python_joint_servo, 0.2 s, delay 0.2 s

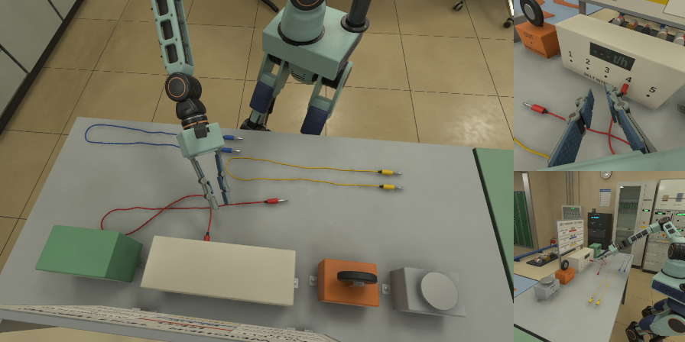R joints 57 65 61 112 36 8 44, 624 98 109, 54 67 -52, 84 -43 32, 24. Torso joints 332. Camera 769 321 754, -36 -26 -90, -54 84 -3
arm.servo_j([1.001, 1.137, 1.068, 1.947, 0.620, 0.135, 0.771])
arm.gripper.move(0.024)
torso.move(0.332)

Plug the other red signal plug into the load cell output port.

arm.servo_j([0.884, 1.101, 0.925, 1.748, 0.491, 0.531, 0.752])
